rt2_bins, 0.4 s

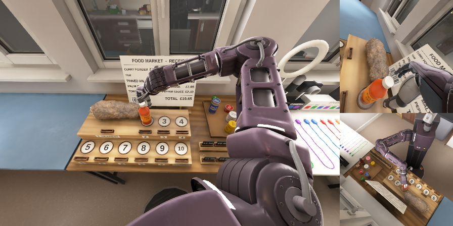R 516 -112 257, 9 3 -100, 96 27 9, 63, tips 13 2 105, 20 78 106, 6 78 105, -8 34 55, -18 33 50. Base. Head -28 51. Camera 119 -37 637, 56 -30 -77, -47 -88 0

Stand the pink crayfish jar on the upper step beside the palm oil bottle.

0 92 66 131 128 130 109 27 128 128 128 128 128 128 128 128 128 128 128 128 128 128 128 128 128 128 128 128
